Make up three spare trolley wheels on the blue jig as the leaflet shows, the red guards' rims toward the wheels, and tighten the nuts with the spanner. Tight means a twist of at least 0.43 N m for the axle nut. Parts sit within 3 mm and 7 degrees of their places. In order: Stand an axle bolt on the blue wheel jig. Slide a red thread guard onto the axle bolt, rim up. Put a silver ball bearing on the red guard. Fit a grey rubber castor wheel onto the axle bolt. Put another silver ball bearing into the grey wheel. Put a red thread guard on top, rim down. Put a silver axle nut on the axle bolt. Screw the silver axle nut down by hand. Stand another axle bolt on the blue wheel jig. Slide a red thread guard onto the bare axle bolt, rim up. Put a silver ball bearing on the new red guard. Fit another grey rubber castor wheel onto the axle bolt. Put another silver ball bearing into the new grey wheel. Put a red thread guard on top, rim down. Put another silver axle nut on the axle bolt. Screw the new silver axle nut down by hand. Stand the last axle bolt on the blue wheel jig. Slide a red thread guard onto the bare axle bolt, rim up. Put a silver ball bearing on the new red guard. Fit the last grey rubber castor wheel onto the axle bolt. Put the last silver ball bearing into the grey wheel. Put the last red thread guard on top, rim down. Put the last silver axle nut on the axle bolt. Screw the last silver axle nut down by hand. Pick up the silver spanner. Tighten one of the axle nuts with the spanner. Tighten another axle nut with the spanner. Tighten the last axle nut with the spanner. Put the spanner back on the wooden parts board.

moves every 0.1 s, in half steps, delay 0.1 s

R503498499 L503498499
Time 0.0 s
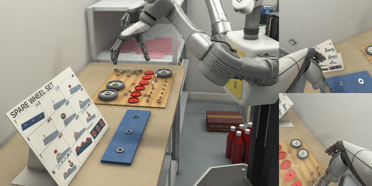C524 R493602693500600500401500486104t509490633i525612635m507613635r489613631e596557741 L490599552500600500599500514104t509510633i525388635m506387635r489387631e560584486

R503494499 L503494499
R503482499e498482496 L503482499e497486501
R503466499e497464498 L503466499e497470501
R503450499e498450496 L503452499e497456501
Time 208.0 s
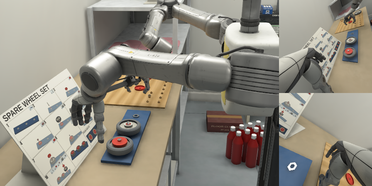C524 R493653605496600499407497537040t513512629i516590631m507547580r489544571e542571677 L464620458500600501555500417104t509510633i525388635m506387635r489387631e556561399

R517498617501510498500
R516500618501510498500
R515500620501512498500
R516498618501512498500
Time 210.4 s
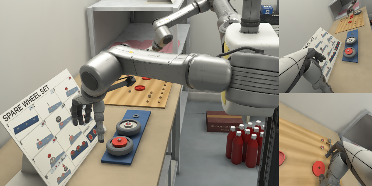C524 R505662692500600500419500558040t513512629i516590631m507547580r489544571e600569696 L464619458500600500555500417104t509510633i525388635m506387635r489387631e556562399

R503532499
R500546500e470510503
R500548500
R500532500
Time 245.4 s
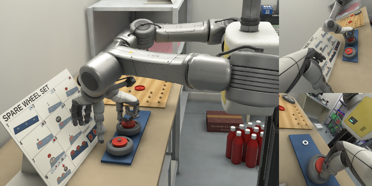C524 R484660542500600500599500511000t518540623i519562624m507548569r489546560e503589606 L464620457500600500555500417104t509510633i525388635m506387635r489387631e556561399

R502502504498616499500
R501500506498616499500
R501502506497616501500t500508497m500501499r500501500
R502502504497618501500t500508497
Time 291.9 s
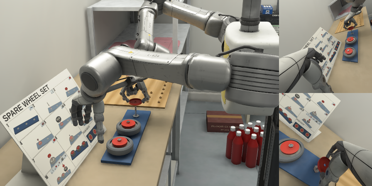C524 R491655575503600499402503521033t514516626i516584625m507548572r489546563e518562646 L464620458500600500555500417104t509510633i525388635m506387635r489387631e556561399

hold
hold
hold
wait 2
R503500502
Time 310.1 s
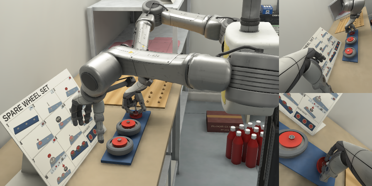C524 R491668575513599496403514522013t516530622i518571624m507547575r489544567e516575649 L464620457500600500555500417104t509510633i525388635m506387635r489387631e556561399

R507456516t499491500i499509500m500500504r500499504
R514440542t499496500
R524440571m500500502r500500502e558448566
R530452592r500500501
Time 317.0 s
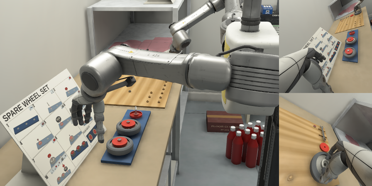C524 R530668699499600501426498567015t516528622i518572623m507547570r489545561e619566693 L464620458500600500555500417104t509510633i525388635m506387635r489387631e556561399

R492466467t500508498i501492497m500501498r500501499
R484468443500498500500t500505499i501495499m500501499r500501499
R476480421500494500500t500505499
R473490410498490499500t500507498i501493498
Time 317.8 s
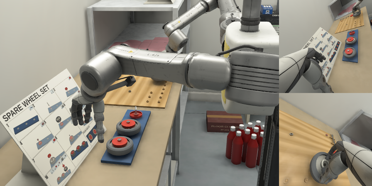C524 R521663670500600501420500559016t516528622i518572623m507548568r489546560e604565695 L464619458500600500555500417104t509510633i525388635m506387635r489387631e556561399

R472498408500488500500t501512497
R474500409499488497500t501513496i502487495
R474498409499488497500t501513497
R474498409498488499500t501513497e395500480
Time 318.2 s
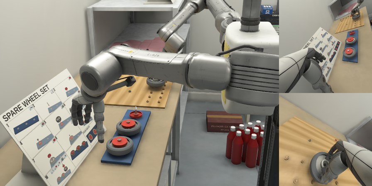C524 R515663651501600501415501552015t516529622i518571623m507548568r489546560e584565694 L464619458500600500555500417104t509510633i525388635m506387635r489387631e556561399

R475498407498488499500t501513497e392498473
R473498406498488499500t501513496
R473498406501488498500t501513496
R474498409501488498500t501513496
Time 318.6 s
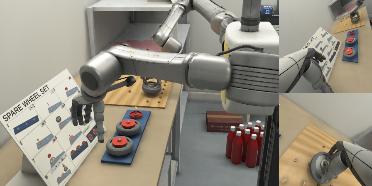C524 R509663632502600501411502545015t516529622i518572624m507548568r489546560e562566688 L464619458500600500555500417104t509510633i525388635m506387635r489387631e556561399

R474498409498488499500t501513496
R474496409498488499500t501513496e405504441
R474490409498488499500t501513496
R475482412498488499500t501513496
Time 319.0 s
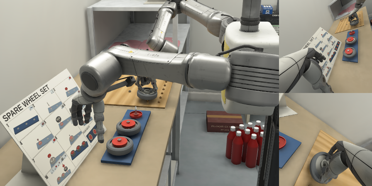C524 R503662613503600501407503537015t516529622i518572624m507548568r489546560e542567677 L464619458500600500555500417104t509510633i525388635m506387635r489387631e556561399

R475472414498488499500t501513496
R476464417500488500500t501513496
R478458418500488500500t500513496
R478460418498488499500t500513496
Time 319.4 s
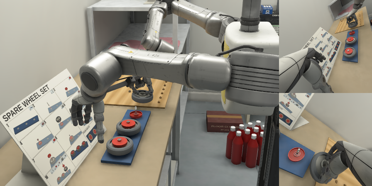C524 R498656596504600501405503530015t516529622i518572624m507548568r489546560e530564664 L464620457500600500555500417104t509510633i525388635m506387635r489387631e556561399

R476468417498488499500t500513496e456482435
R477480423498490499500t500513496
R483490433498490499500t500513496
R488496450t500513496
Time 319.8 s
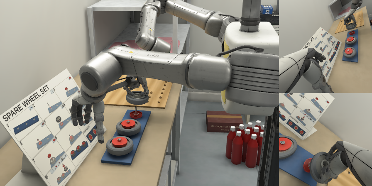C524 R493651580505600501403505523015t516529622i518572624m507548568r489546560e521562652 L464620457500600500555500417104t509510633i525388635m506387635r489387631e556561399

R495498471498496499500t500513496
R497498486t500513496
R499498494499498502500t500513496
Rt500513496
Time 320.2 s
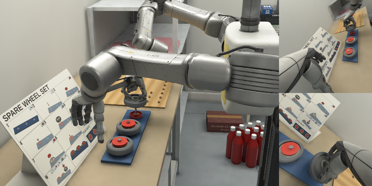C524 R491651575506600501402505520015t516529622i518572624m507548568r489546560e519562648 L464619458500600500555500417104t509510633i525388635m506387635r489387631e556561399

Rt500513496
Rt500513496
Rt500513496
Rt500513496
Rt500513496i502488496
Rt500513496
Rt500513496
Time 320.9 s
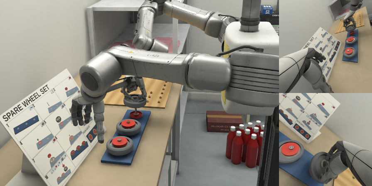C524 R491651575505600501402505520015t516529622i518572624m507548568r489546560e519562648 L464620457500600500555500417104t509510633i525388635m506387635r489387631e556561399

Rt500513496
R503498502t500513496
Rt500513496
Rt500513496
Rt500513496
Rt500513496
R503500502501500498500t500513496
R502506501500500496500t500513496
R501512498503500492500t500513496
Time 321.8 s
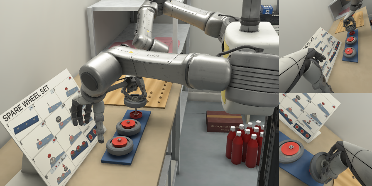C524 R491652575507600501402506520015t516529622i518572624m507548568r489546560e519563648 L464620457500600500555500417104t509510633i525388635m506387635r489387631e556561399

R501516498503500492500t500513496
R501516498501500494500t500513496
R502516501t500513496
R502516501t500513496
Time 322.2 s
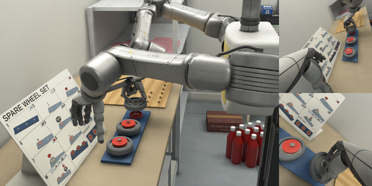C524 R491656575511599502403510520015t516529622i518572624m507548568r489546560e517565647 L464620457500600500555500417104t509510633i525388635m506387635r489387631e556561399

R503526502t500513496
R502536501t500513496
R502536501t500513496
R502524501t500513496
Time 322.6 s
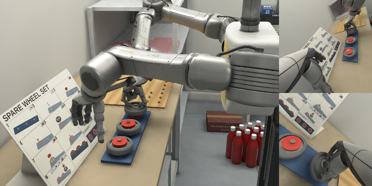C524 R491663575511599502403510520015t516529622i518572624m507548568r489546560e515570646 L464620457500600500555500417104t509510633i525388635m506387635r489387631e556561399

R503510502t500513496
Rt500513496
Rt500513496
Rt500513496
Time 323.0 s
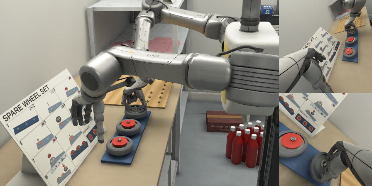C524 R491664575511599502403510520015t516529622i518572624m507548568r489546560e515571646 L464619457500600500555500417104t509510633i525388635m506387635r489387631e556561399

R502498501t500510497i502490497
R502498501500502500500t500503499i501497499
Rt500499500i500501500
hold
Rt500499500
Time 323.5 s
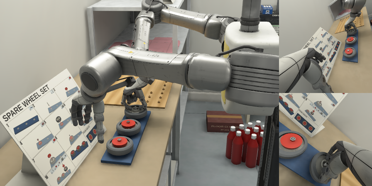C524 R491664575511599502403510521016t516529622i518573624m507548568r489546560e515571646 L464620457500600500555500417104t509510633i525388635m506387635r489387631e556561399

Rt500498500i500501500
Rt499496500i499503500
R502496501t499496500i499506499m500499504r500499503
R502492501m500499507r500499506
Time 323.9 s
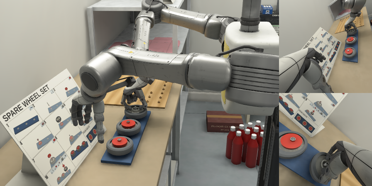C524 R491664575511599502403510521020t516526622i517575624m507548568r489546560e515571646 L464620457500600500555500417104t509510633i525388635m506387635r489387631e556561399

R501480506i500502500m500498508r500499506
R499470516m500500507r500499506
R493466545i500499500m500500505r500499505
R485468578r500499504
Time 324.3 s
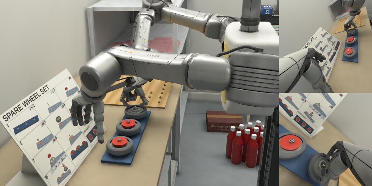C524 R491660577511599502403510521022t515524622i517578624m507547578r489545568e518568650 L464620457500600500555500417104t509510633i525388635m506387635r489387631e556561399

R482476602501504503500r500499502e561478580
R479488609500508504500e565484580
R478494611500510504500
R478498611501510503500
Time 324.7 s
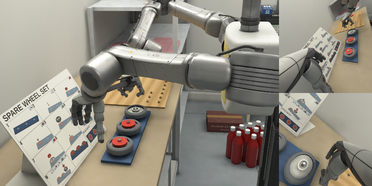C524 R487656597509600502403509524022t515524622i517578624m507547580r489543571e532564666 L465619458500600500555500417104t509510633i525388635m506387635r489387631e556561399

R477498613501510503500
R477500613500510504500
R478498611500510504500
R478498611501510506500
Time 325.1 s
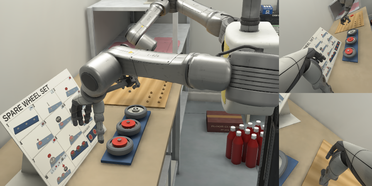C524 R482656620507600501405507531022t515524622i517578624m507547580r489543571e546565679 L464620458500600501555500417104t509510633i525388635m506387635r489387631e556561399

R478498611501510506500e554500534
R477500610500510504500
R477498610500510504500
R478498611501510503500
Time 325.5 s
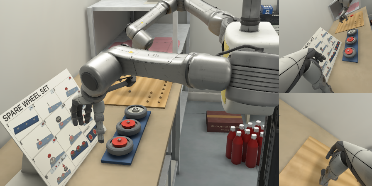C524 R477656642505600501407504538022t515524622i517578624m507547580r489543571e558565686 L464620458500600500555500417104t509510633i525388635m506387635r489387631e556561399

R478498611502510504500
R479498609501510506500
R479498609501510506500
R479498609500512504500e518506509
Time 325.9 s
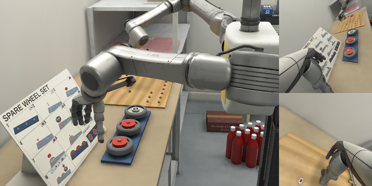C524 R472656665503600501410502544022t515524622i517578624m507547580r489543571e565567689 L464619458500600500555500417104t509510633i525388635m506387635r489387631e556561399

R477498610501512506500
R477500610501510506500
R478504608501508506500
R479508607500508504500
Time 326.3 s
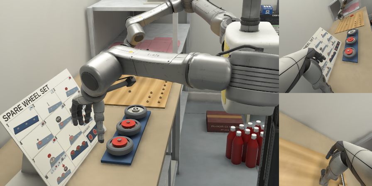C524 R467656687500600501414500550022t515524622i517578624m507547580r489543571e567570691 L464619458500600500555500417104t509510633i525388635m506387635r489387631e556561399

R481518592
R486526572501502503500
R491526541
R497520517m500500501
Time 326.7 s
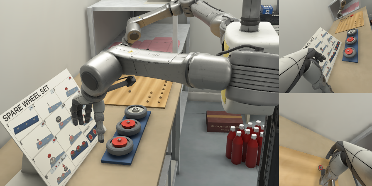C524 R464660705499600501415499553022t515524622i517578624m507547580r489543571e566576691 L464619458500600500555500417104t509510633i525388635m506387635r489387631e556561399

R501512503
hold
R501502498
hold
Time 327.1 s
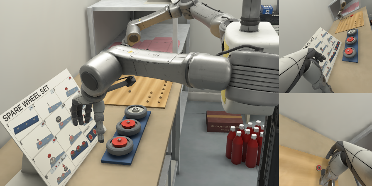C524 R463663706499600501415498553022t515524622i517578624m507547580r489543571e565577691 L465619458500600500555500417104t509510633i525388635m506387635r489387631e556561399

hold
hold
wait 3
R502498497
hold
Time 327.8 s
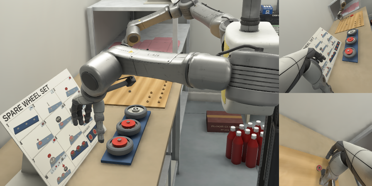C524 R463663706499600501415498553022t515524622i517578624m507547581r489543571e565577691 L464619458500600500555500417104t509510633i525388635m506387635r489387631e556561399

hold
hold
R501510498
R502524497
R502542497
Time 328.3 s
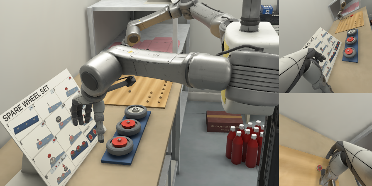C524 R463665706499600501415498553022t515524622i517578624m507547581r489543571e564578691 L465619458500600500555500417104t509510633i525388635m506387635r489387631e556561399

R501548498e478520494
R503540499
R503524499
R503510499
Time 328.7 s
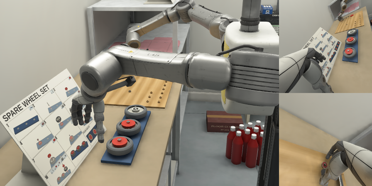C524 R463673705499600501415499553022t515524622i517578624m507547581r489543571e561581691 L464619458500600500555500417104t509510633i525388635m506387635r489387631e556561399

hold
hold
hold
Rt500503500i500496500
Rt501505500i501495500
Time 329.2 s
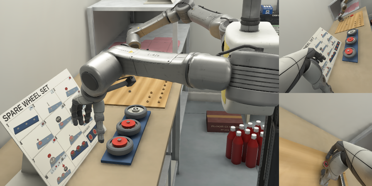C524 R463674705499600501415498553021t515524622i517577624m507547581r489543571e561581691 L465619458500600500555500417104t509510633i525388635m506387635r489387631e556561399

Ri501495500
Rt501505500i501495500
Rt500504500i500495500
Rt501504500i500495500
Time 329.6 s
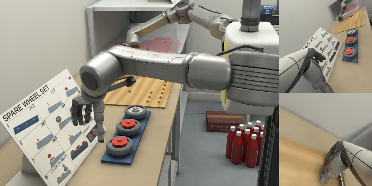C524 R463674705498600501415498553012t516530622i518571623m507547581r489543571e561581691 L464619458500600500555500417104t509510633i525388635m506387635r489387631e556561399

Rt500504500i500496500
Rt501504500i501496500
Rt501504500i501496500
Rt500501500i500499500
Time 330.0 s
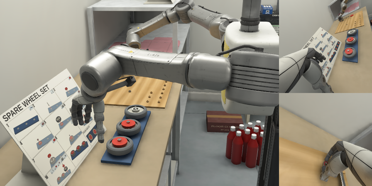C524 R463674705498600501415498553006t517534622i519567624m507547580r489543571e561581691 L464619458500600500555500417104t509510633i525388635m506387635r489387631e556561399

Rt500503499i500497499m500500498r500500498
Rm500500496r500500497
Rt500504499i500496499r500500497
Rm500500496r500500497
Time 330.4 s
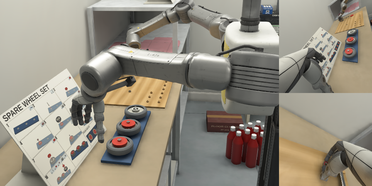C524 R463674705498600501415498553006t517535622i518566623m507547577r489543568e561581691 L464619458500600500555500417104t509510633i525388635m506387635r489387631e556561399

Rm500500497r500500497
Rm500500497r500501497
Rm500501497
R502496501
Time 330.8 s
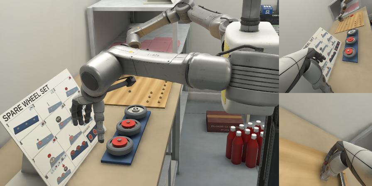C524 R463674705499600501415498553006t517535622i518566623m507547573r489544565e561581691 L464619458500600500555500417104t509510633i525388635m506387635r489387631e556561399

R502486501
R504476490
R508470472
R514474450500498500500
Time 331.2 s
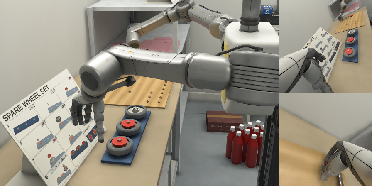C524 R464671703498600501415498553006t517535622i518566624m507548572r489544564e563579691 L464619458500600500555500417104t509510633i525388635m506387635r489387631e556561399

R518484433500496500500
R518492424499494502500
R519496420497494501500
R522498419497494501500
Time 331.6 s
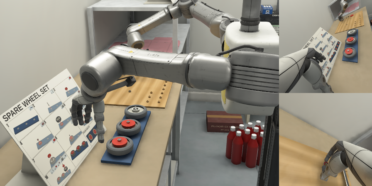C524 R467668689497600500413497550006t517535622i518566624m507548572r489544564e565575691 L464619458500600500555500417104t509510633i525388635m506387635r489387631e556561399

R521500421497494501500
R521500421497494501500e490490494
R519498420497494501500
R519498420497492501500
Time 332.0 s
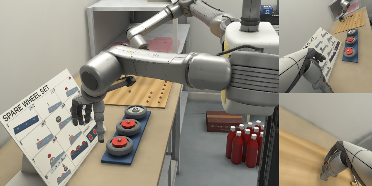C524 R470669672496600499412497546006t517535622i518566624m507548572r489544564e564573690 L464619458500600500555500417104t509510633i525388635m506387635r489387631e556561399

R521498421
R520500423498494499500
R520500423497494501500
R521498421497492501500
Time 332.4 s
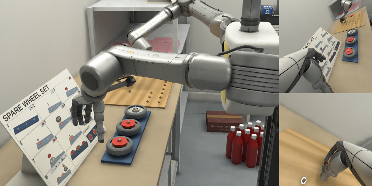C524 R474669656495600497410497542006t517535622i518566624m507548572r489544564e561573689 L464619458500600500555500417104t509510633i525388635m506387635r489387631e556561399

R521500421497492501500
R521498421497494501500e467500484
R521500421497494501500
R521498421497494501500
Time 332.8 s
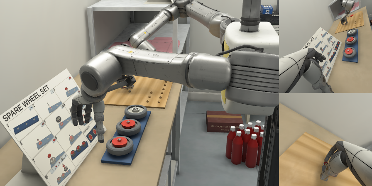C524 R477668640495600495408497538006t517535622i518566624m507548572r489544564e556573687 L464619458500600500555500417104t509510633i525388635m506387635r489387631e556561399

R520500423497494501500
R520498423497494501500
R521500421497492501500
R521496421499492502500
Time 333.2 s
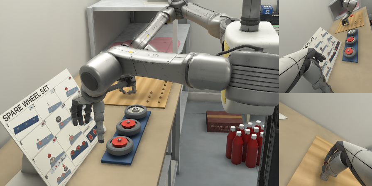C524 R481669624494600493406497534006t517535622i518566624m507548572r489544564e548576683 L464620458500600500555500417104t509510633i525388635m506387635r489387631e556561399

R520492423499494502500
R520486425497494501500e456502465
R520480425497494501500e457494467
R519470427497494501500e460490466
